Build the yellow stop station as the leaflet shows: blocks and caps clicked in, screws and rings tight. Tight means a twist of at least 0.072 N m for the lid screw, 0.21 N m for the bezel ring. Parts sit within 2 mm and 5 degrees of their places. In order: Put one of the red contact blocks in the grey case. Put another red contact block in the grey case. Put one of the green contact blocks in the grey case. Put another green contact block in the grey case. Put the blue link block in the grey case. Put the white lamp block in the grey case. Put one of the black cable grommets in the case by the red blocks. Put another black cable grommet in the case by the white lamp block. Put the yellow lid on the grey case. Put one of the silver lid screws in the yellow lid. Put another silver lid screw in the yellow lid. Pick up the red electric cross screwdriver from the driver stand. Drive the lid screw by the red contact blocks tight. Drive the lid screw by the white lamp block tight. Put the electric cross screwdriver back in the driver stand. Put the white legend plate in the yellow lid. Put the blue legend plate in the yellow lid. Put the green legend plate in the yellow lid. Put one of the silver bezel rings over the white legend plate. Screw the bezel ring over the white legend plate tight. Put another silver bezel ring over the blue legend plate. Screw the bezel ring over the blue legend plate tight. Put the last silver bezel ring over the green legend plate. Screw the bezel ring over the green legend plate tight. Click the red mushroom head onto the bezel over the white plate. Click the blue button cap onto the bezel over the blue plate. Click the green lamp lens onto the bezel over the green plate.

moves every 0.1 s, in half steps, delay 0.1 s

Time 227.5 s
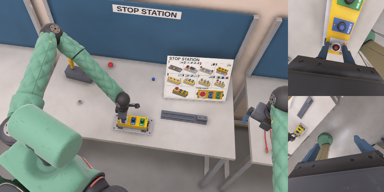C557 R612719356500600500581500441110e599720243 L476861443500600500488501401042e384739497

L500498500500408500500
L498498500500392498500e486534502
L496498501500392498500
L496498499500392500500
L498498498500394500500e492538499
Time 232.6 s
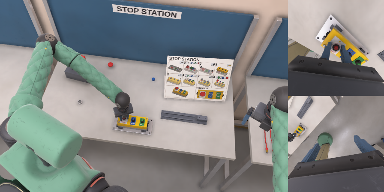C557 R612719356500600500581500441110e599720243 L476861443499600500599501513030e374755497

L498498500500608500500
L498498500500608500500
L496498499500610500500e528470500
L496498499500608500500
L498498500500608500500e532470497
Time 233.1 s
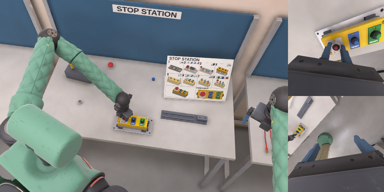C557 R612719356500600500581500441110e599721243 L476861443500600501563500422030e380746497

L498498500500610500500
L498498500500600500514e530470498
L498498500500564500512
L498498500500524500500
hold
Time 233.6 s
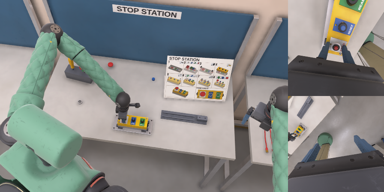C557 R612719356500600500581500441110e599720243 L476862443500600500488500401042e384739497

hold
hold
hold
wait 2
L498498498500454498500
L496496499500408498500
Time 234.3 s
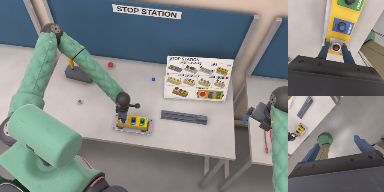C557 R612719356500600500581500441110e599720243 L476861443500600500492500400042e383741497

L496498499500392500500e490534501
L496498501500392500500
L498498500500394500500
L498498498500394500500e490538499
L498498498500392500500
